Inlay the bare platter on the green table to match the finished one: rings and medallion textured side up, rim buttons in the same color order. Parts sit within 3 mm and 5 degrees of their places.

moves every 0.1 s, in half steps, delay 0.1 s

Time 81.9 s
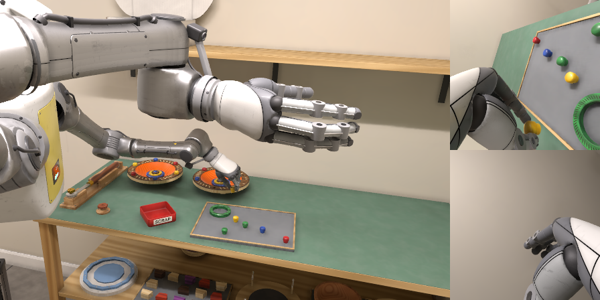C521 R537532378597500525525513404104t509490633i525612635m507613635r489613631e431521325 L514664589530588537418504557007t516467634i517435635m507452568r489453560e394628593

L492496606501478499500
L492498606501478499500
L492498606503478500500
L492498606501480501500
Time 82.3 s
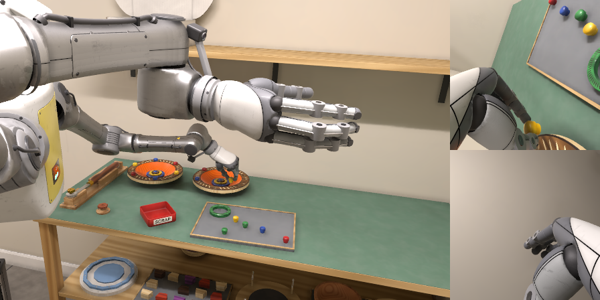C521 R537532379597500525525513404104t509490633i525612635m507613635r489613631e431521325 L513664612524588542410504543007t516467634i517435635m507452568r489453560e392625596

L493498605500480500500
L495496606501480499500
L493498608501482499500
L492498606503484500500
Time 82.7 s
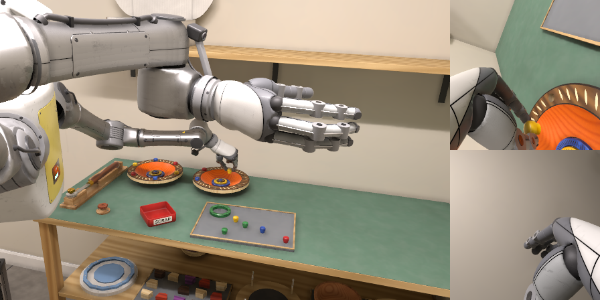C521 R537532379597500525525513404104t509490633i525612635m507613635r489613631e431521325 L512664635517588545405504530007t516467634i517435635m507452568r489453560e395620598

L492500601503488500500
L493502593501490499500
L494504584
L494508572
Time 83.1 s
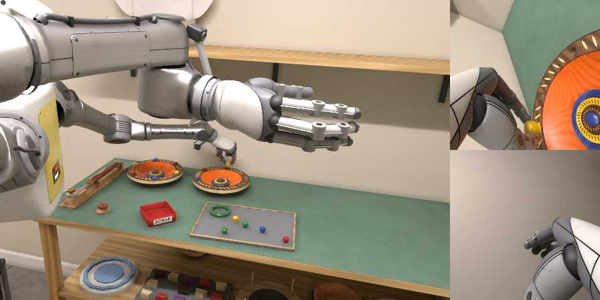C521 R537532379597500525525513404104t509490633i525612635m507613635r489613631e431521325 L510665656514588546402504522007t516467634i517435635m507452568r489453560e401615600

L494514558501498501500
L495520543
L498522523
L497522506
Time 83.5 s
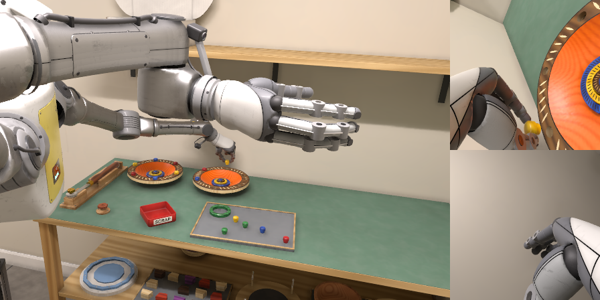C521 R537532379597500525525513404104t509490633i525612635m507613635r489613631e431521325 L509669668513588546402503521007t516467634i517435635m507452568r489453560e410610599

L499514499
L497504497
hold
hold
